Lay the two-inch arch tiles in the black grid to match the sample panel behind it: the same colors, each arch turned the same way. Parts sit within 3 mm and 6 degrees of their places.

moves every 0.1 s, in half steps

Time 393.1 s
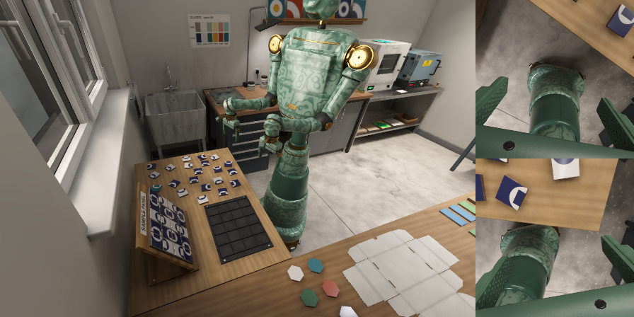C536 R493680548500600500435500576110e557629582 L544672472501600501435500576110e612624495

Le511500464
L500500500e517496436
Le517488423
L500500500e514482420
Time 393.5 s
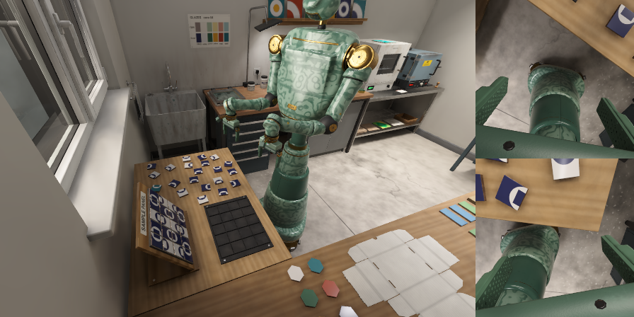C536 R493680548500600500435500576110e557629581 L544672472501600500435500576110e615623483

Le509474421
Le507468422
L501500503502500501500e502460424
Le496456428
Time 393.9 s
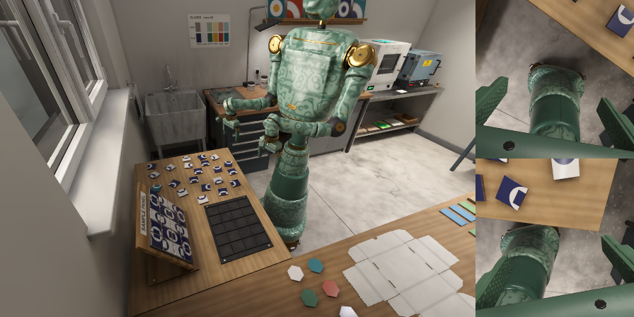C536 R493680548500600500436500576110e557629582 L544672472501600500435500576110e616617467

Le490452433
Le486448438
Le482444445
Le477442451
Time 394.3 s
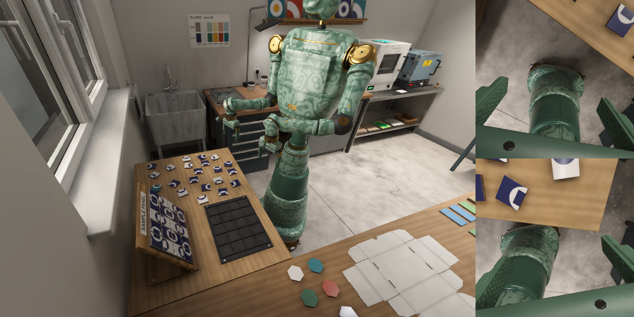C536 R493680548500600500436500576110e557629581 L544672472501600500435500576110e613606454

L499498502e475440457
Le473438463
Le470438470
Re495500509 L502500501e471444479
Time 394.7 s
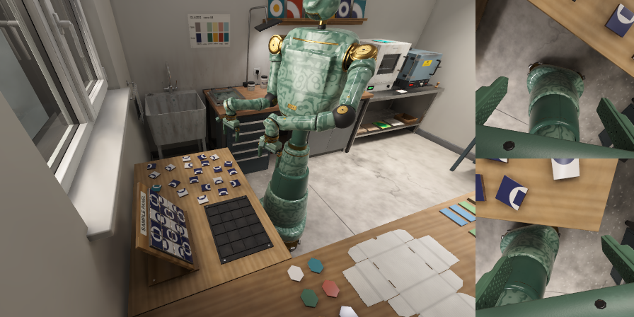C536 R493680548500600500435500576110e557629581 L544672472500600500435500576110e607593446

Re482502534 L502500501e483468489
Re465504555
Re455500565
Re448496567 L500498500
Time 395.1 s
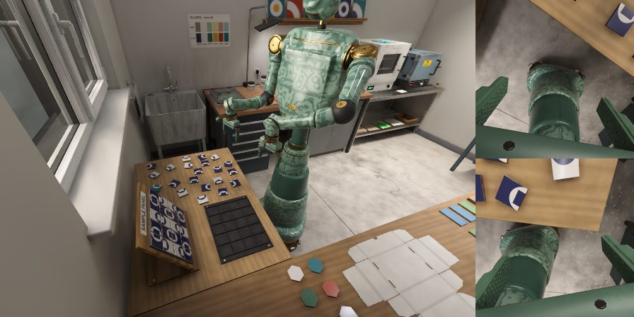C536 R493680548499600501436499576110e550629591 L544672472500600500435500576110e605589444

Re445490565
Re440482561
Re435476557
R500500500e432470552
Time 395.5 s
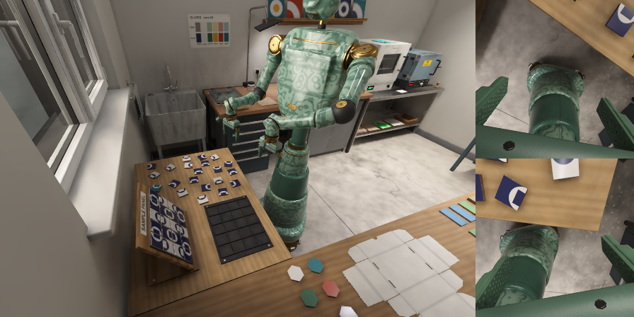C536 R493680548499600501436499576110e538626605 L544672472500600500435500576110e605589444

Re431464545
Re431460539
R503498499e431456533
Re434452525
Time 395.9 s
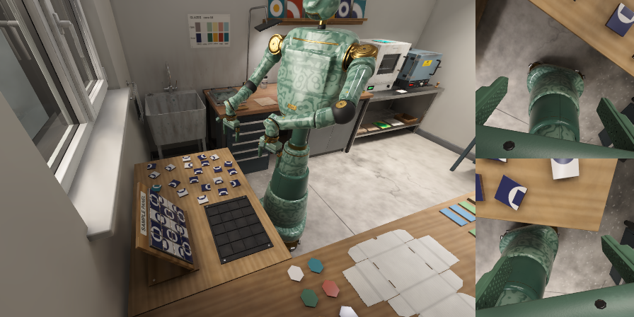C536 R493680548499600501436499577110e523618613 L544672472500600500435500576110e605589444

R500498500e438450518
Re441450511
Re446452504
Re449452499
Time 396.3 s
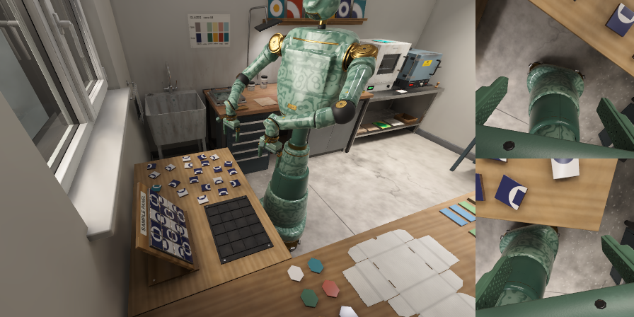C536 R493680548499600501436499577110e510607615 L544672472501600500435500576110e605589444

R497488501e456454499 L509486493
R490462503e468460506 L530456475e537482469
R484440503 L549430458
R483434500 L557422453
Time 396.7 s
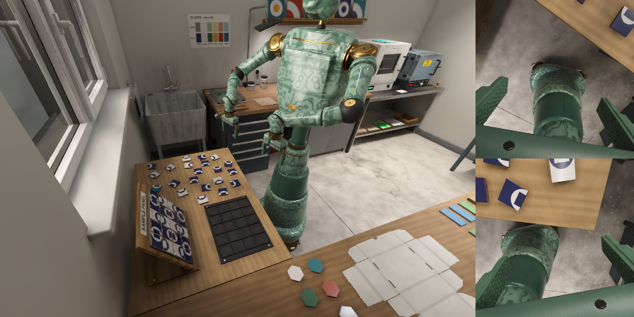C536 R491673548499600500436499577110e503598617 L550663467500600500435500576110e612584438

R483434500 L557420453
R482434504 L556420452
R480434503 L556422452
R480434503 L557422453
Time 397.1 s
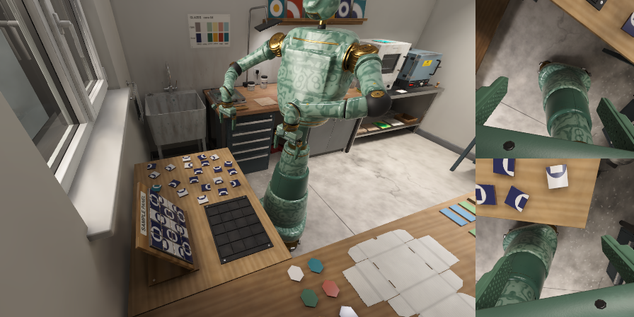C536 R487658549499600500436500577110e499592619 L562646457500600500435500576110e627573430

R482434502 L557420453
R482434502 L557420453
R482434504 L557422453
R482434504 L557420453
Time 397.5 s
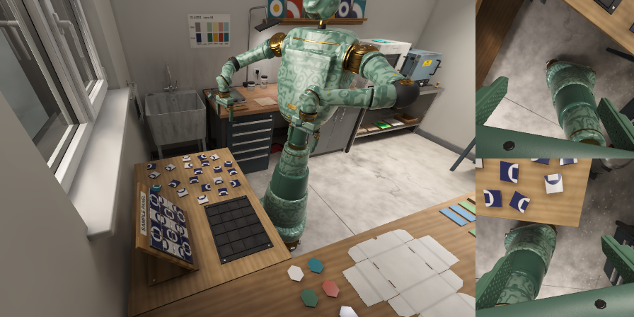C536 R483644549499600500436500577110e495584620 L574629446500600501435499576110e643562426

R482434504 L557420453
R482434502 L556422452
R482434502 L556422452
R480434501 L556420452
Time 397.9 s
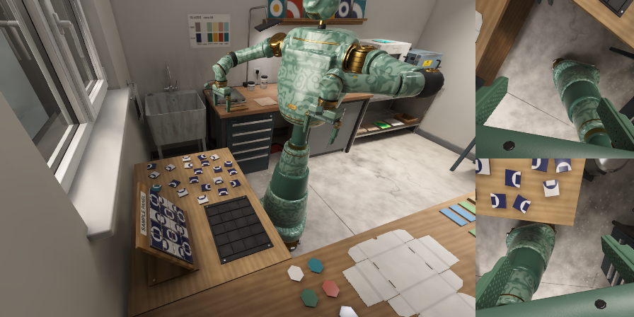C536 R479629550500600500436500577110e492577621 L586612436500600501435499576110e658554428

R480434501 L557420453
R482434504 L557420453
R482434504 L556420452499500497500
R482434504 L556420452
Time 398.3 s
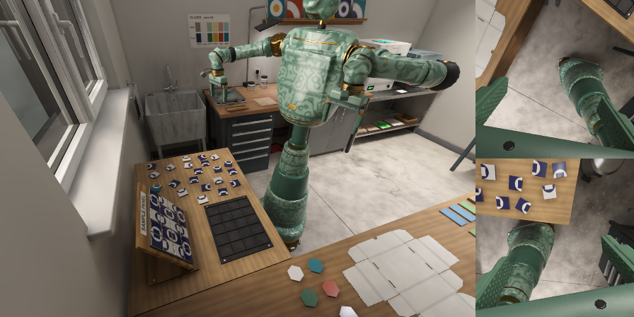C536 R474615550500600500436500577110e490570620 L598594426500600500435500576110e670549431

R482438502 L553424453
R485444501 L549432458501500498500
R489456502 L537446467
R493478502 L519472483
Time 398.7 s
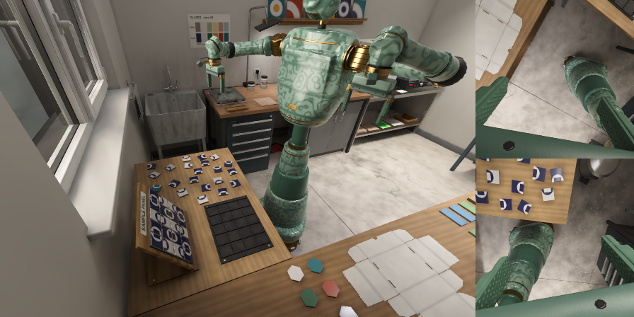C536 R471603551500600500436500577110e488564619 L608580417500600501435499576110e675547434

L506492496
R500500500
hold
R502500501
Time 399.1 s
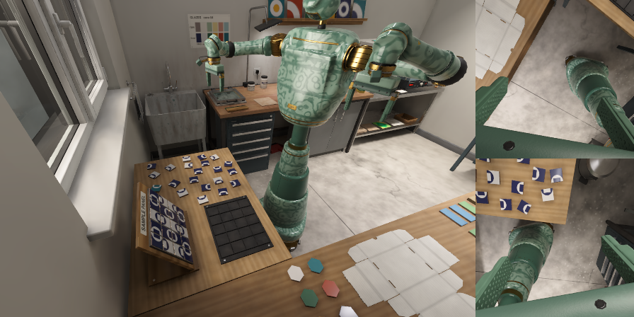C536 R471602551500600500436500577110e488563619 L609579417501600501435500576110e675546434

R502506501e498502499 L502504501e500504500
R500514500e497504501 L500512500e501510498
R500520500e497510501 L500520500e501522498
R499526502e499518502 L500528500e498532499
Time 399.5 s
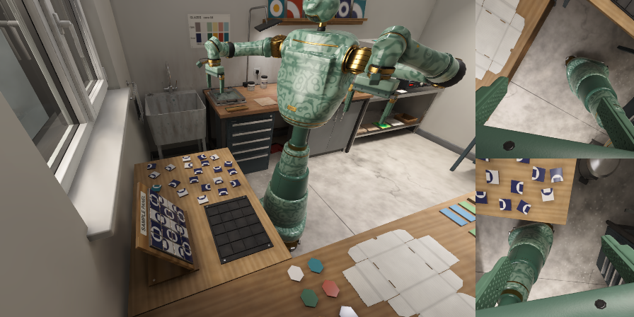C536 R471605550500600500436500577110e488565619 L609582417501600501435500576110e675549434

R500534500e497526501 L500536500e498540499
R500542500e498534499 L500542500e498546499
R500546500e497540501 L502546501e501550498
R499552502e499542502 L502552501e503552499
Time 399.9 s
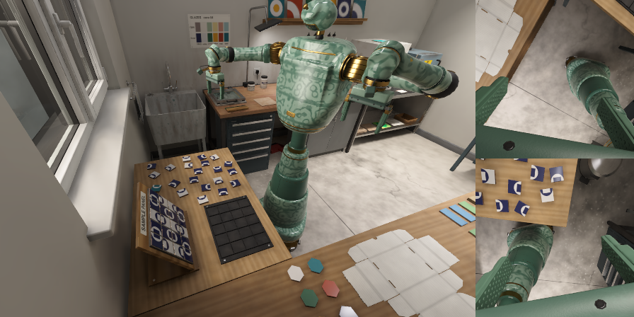C536 R471614550500600500436500577110e488572619 L609591417501600501435500576110e675559434

R499554502e499540502 L500554500e502548501
R502546501e498538499 L499546502e500544500
R502542501e498540499 L499544502e499544497
R500540500e498538499 L500540500e499542497
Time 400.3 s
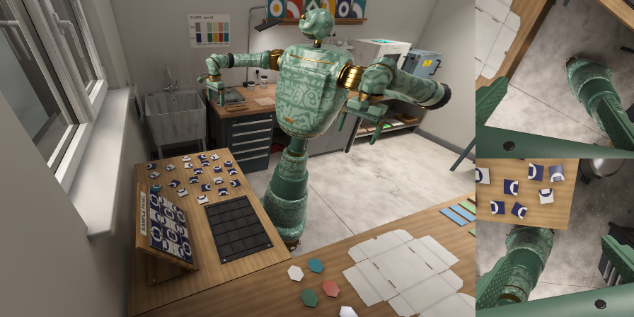C536 R471625551500600500436500577110e488581620 L609602417501600501435500576110e675569433

R500538500e498534499 L500536500e498538499
R500534500e496532499 L502534501e500538500
R501538503e496538499 L502540501e501542498
R501544503e496542499 L500544500e499546497
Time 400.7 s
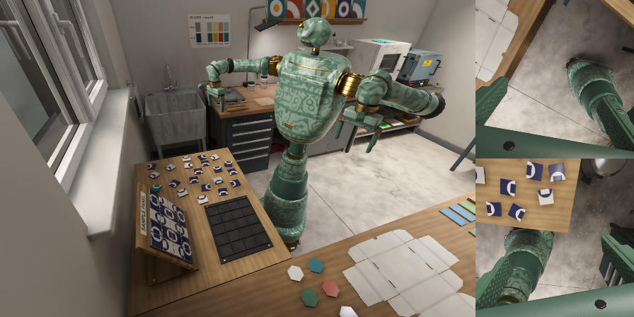C536 R471634551500600500436500577110e487589620 L609610417501600501435500576110e675578433

R500546500e496542499 L500546500e499548497
R500546500e496542499 L500544500e499548497
R500546500e496544499 L500544500e499546497
R500542500e496542499 L502542501e499546497
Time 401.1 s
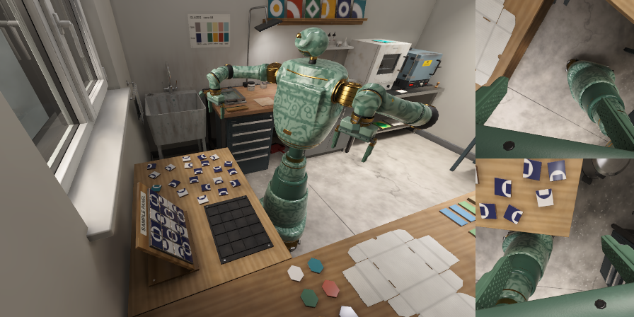C536 R471645550500600500436500577110e486600620 L609622416501600501435500576110e675591433

R500542500e496542499 L502544501e499546497
R502540501503500499500e496540499 L499542502e499544497
R502534501e496534499 L500534500e497538497
R500534500e496532501 L500534500e499534497
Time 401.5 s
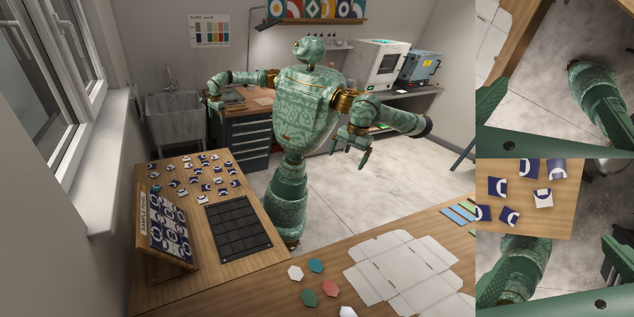C536 R471652550500600501436499577110e486607620 L608629416501600501435500576110e675598432

R499536502e497536503 L500536500e499538497
R500540500e497538503 L500538500e499540497
R500534500e497536503 L502536501e499538497
R500534500e497536503 L502536501e499538497
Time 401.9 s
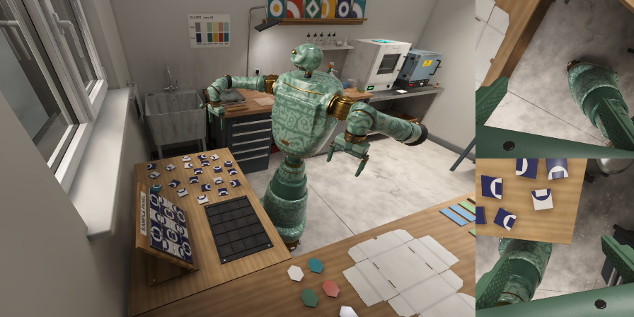C536 R470661550500600501436499577110e485614620 L608638416501600501435500576110e675606432

R502536501e497536503 L499536502e499538497
R502536501e495534502 L499534502e497536497
R500538500e495538502 L500536500e499540497
R500542500e495542502 L502542501e499544497
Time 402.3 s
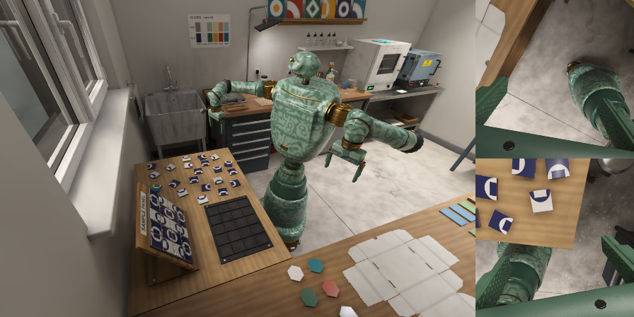C536 R471669550500600501436499577110e484622620 L608645416501600501435500576110e675614431

R500542500e495542502 L502546501e499546497
R502544501e495544502 L502544501e499546497
R502542501e495544502 L500542500e499544497
R499538502e495540502 L500540500e499542497
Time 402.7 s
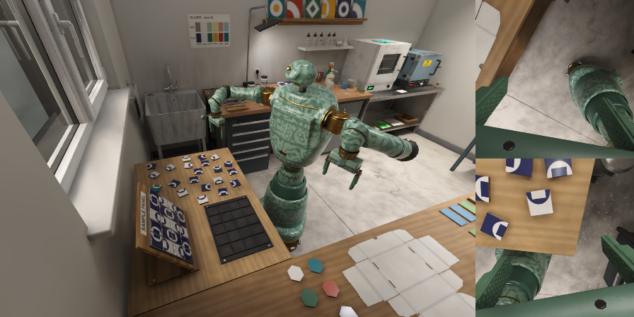C536 R471679550500600501436499577110e482632620 L608655416501600501435500576110e675624431

R499532502e495536502 L502532501e497542497
R502526501499500502500e495534502 L502524501e495540496
R502518501e497524501 L501518503e497526497
Re499512502 L501510503e500512500
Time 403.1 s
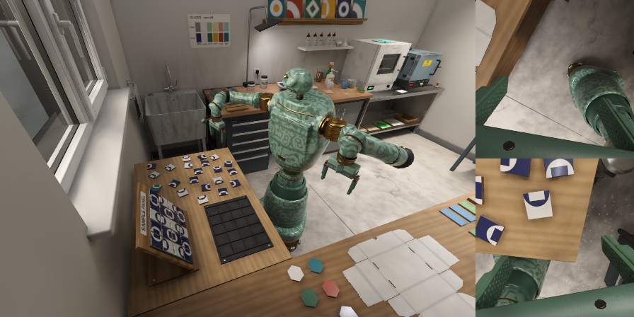C536 R471684550499600501436499577110e481639621 L608661416501600501435500576110e674632430

hold
hold
R500502500
hold
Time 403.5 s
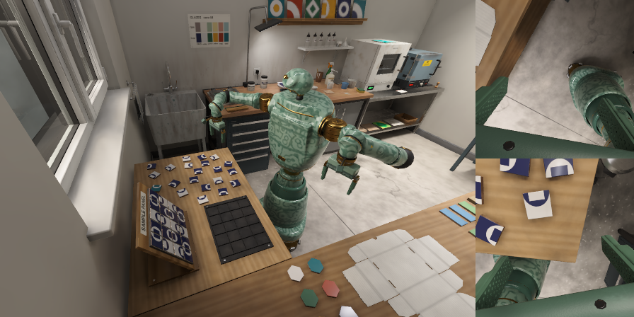C536 R471684551499600501436499577110e481639621 L609661417501600501435500576110e674633430

hold
B501501501
B504506503
B508514507
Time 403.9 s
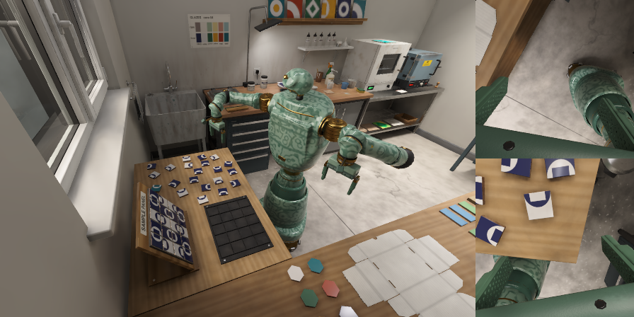C536 R471685549499600500435499576110e481639619 L609661416501600500435500576110e675633429

B514524512
B518531517
B522537520
B524542523
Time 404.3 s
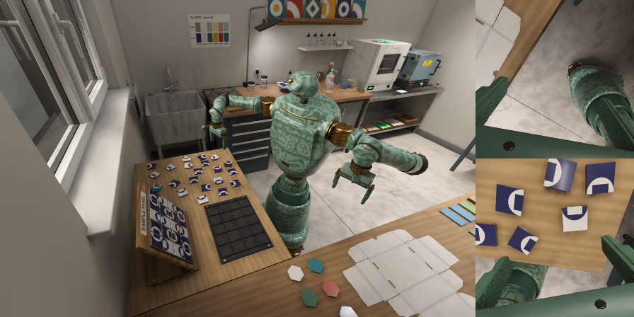C536 R474685528499600501432499573110e481639599 L619662401501600501431500573110e684633418

B526545524
B526545524
B525543523
B523540521
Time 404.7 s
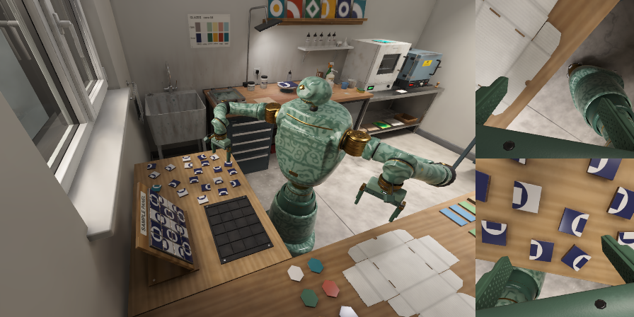C536 R481685496499600501427499568110e482639568 L634662380501600501426500568110e697633402

B520534518
B516527514
B511520511
B506511506
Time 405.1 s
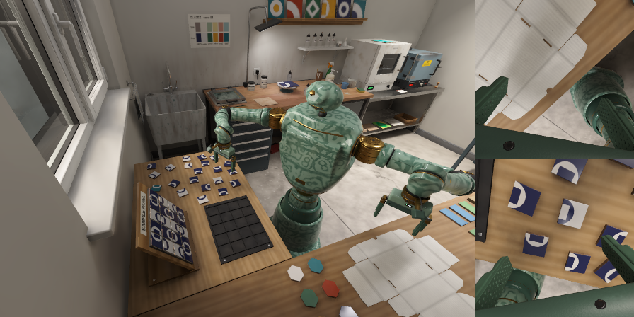C536 R486685476499600501424499565110e485639548 L645662368500600501423500564110e707633393

hold
hold
hold
hold
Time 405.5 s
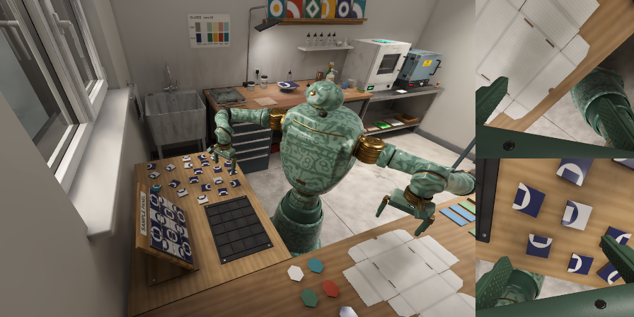C536 R486685476499600501424499564110e485639547 L645661368501600501423500564110e708633392

hold
R488514538500504500460
R476528574500506500460
R470534589500508500466
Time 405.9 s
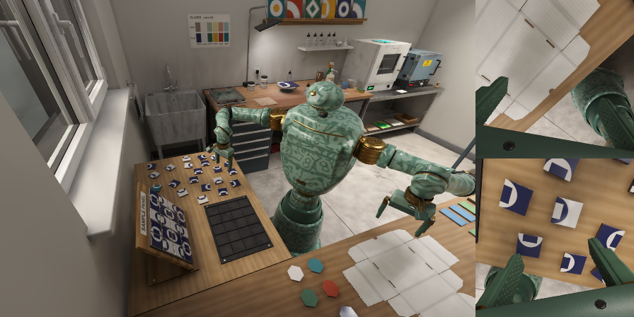C536 R484688483499600501425499566070e487639555 L645662367500600501423500564110e708633392

R471534587500508500500
R471534585500508500500
R471532585500508500500
R471532587500508500500
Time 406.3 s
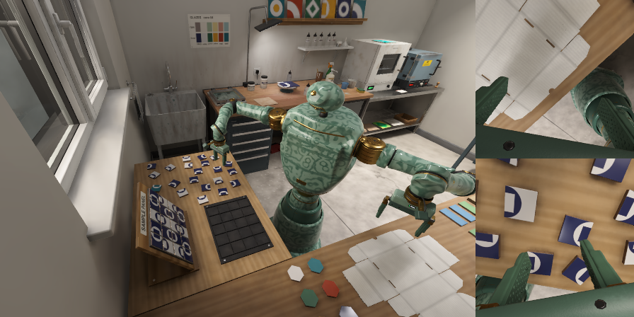C536 R477695502500600501429499571061e496635571 L645662367500600501423500564110e708633392

R471534587500508500500
R471534585500508500500
R471534585500506500500
R471532587500506500500e540488538
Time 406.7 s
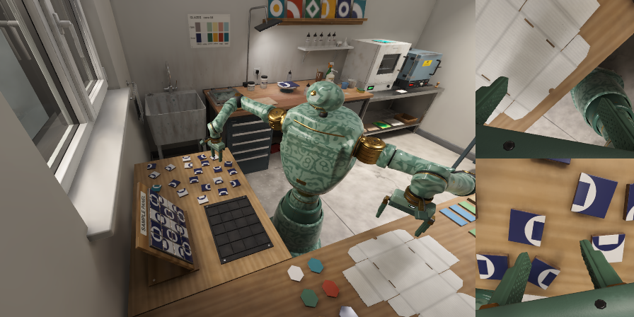C536 R471703521500600500433500574061e505630581 L645662367500600501423500564110e708633392

R471532585500508500500
R474530578500508500500
R479524565500508500500
R488514538
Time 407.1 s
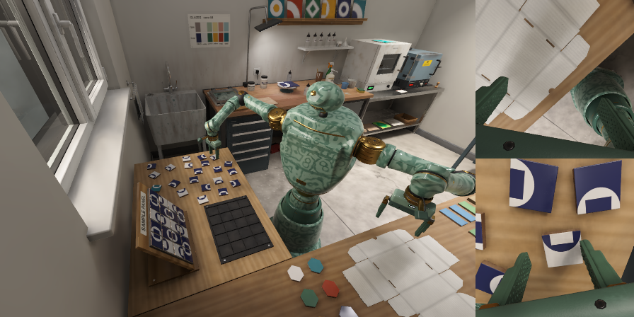C536 R465709538500600500438500578061e511629586 L645662367500600501423500564110e708633392

hold
hold
hold
R503502499502508501500
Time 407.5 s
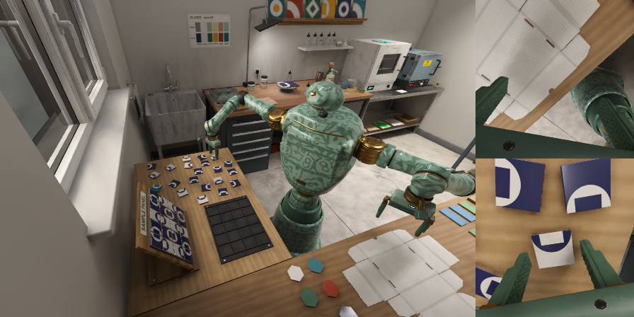C536 R465710539500600500438500578061e512628587 L645662367501600501423500564110e708633392

R504506499500514500500
R504512499499510502500
R502518501
R502514501
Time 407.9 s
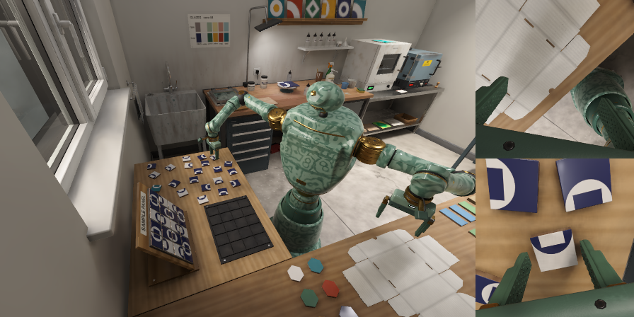C536 R465713539499600500443499583061e511628586 L645662367501600501423500564110e708633392

R500508500
hold
hold
R500500500500500500460
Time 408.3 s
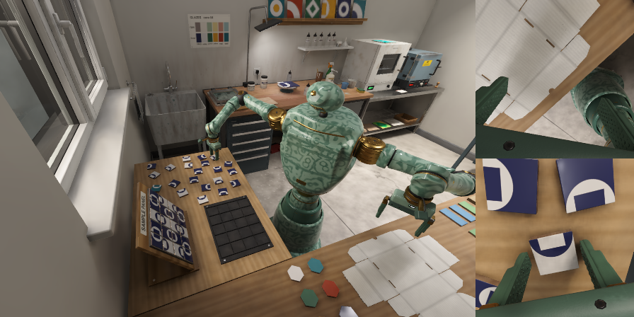C536 R465714539499600500443499582061e511629586 L645662367501600501423500564110e708633392

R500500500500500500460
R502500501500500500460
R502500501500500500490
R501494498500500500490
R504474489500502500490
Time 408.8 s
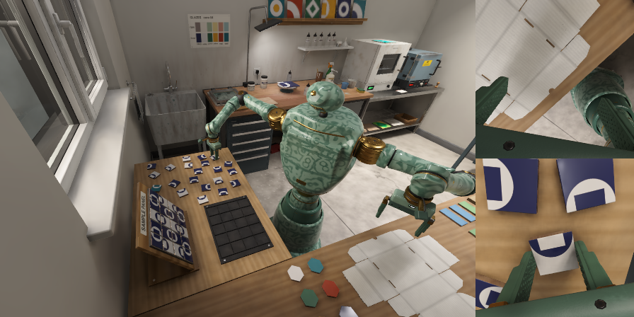C536 R465714539499600500443500582049e511628586 L645662367501600501423500564110e708633392

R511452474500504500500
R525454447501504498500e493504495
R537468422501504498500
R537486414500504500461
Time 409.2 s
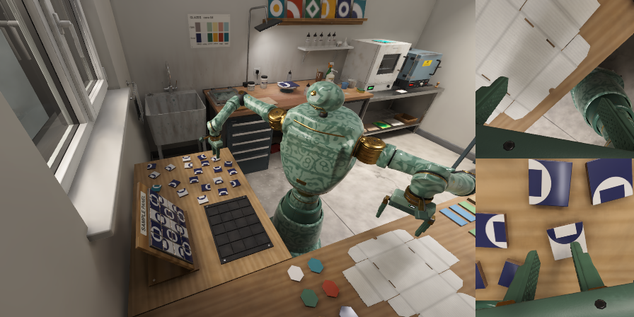C536 R470705528500600500446500584039e509629585 L645662367501600501423500564110e708633392

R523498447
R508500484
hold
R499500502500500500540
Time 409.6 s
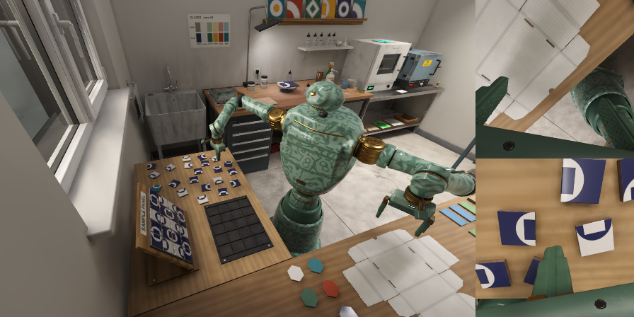C536 R473705521499600500447499585000e506630582 L645662367501600501423500564110e707633392

R493510521500500500540
R481520546500498500540
R475526563498498499527
R475526563498498499500
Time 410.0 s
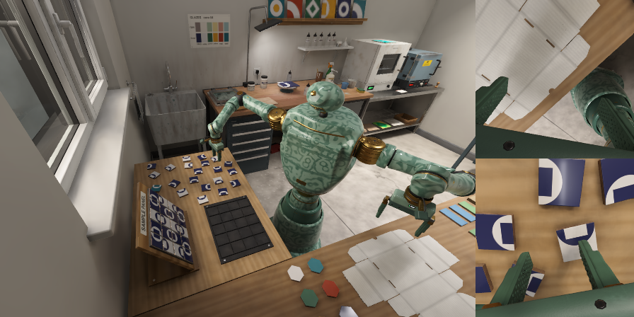C536 R470708529500600500446500584061e509628585 L645662367500600501423500564110e708633392

R483516541
R494506517
R499500502
hold
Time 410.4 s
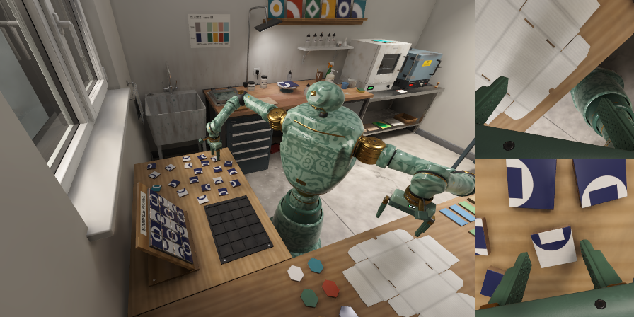C536 R468711535500600500446500584061e511628586 L645662367500600501423500564110e708633392

hold
hold
R500510500
R498520499
R497516501
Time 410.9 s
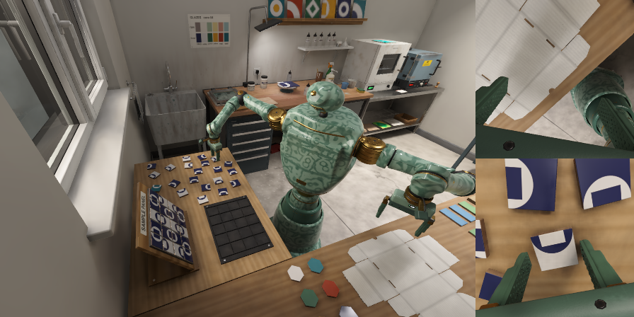C536 R467713534500600500446500584061e510628585 L645662367500600501423500564110e708633392

R499508502
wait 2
R500500500500500500460
R500500500500500500460
R500500500500500500460
hold
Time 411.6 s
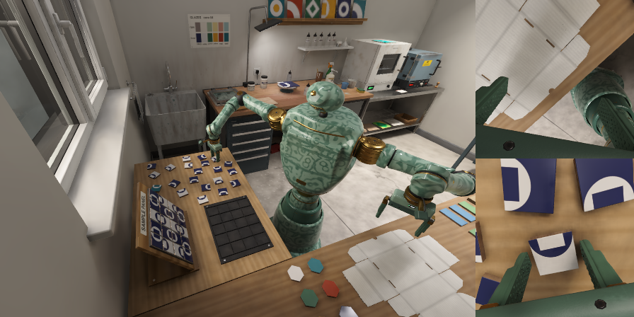C536 R467714535500600500446500584061e509629585 L645662367501600501423500564110e708633392

hold
hold
R502498501500500500490
R502498501500500500490
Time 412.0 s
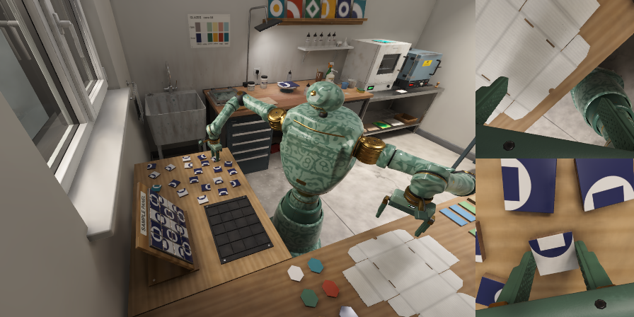C536 R467714535500600500446500584049e509629585 L645662367501600501423500564110e708633392

R501494498500500500490
R504474489
R511452476500502500500
R525454447500504500500e493506495
